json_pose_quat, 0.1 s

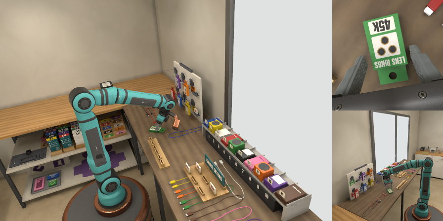R 492 141 835, -31 27 -91, 67 74 -1, 66. Camera 97 -1264 1759, 28 83 -48, 92 -37 -11
{"arm": {"position": [0.492, 0.141, 0.835], "rotation": [0.196, -0.351, -0.913, -0.072], "gripper": 0.066}}

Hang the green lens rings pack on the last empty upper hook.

{"arm": {"position": [0.490, 0.143, 0.819]}}
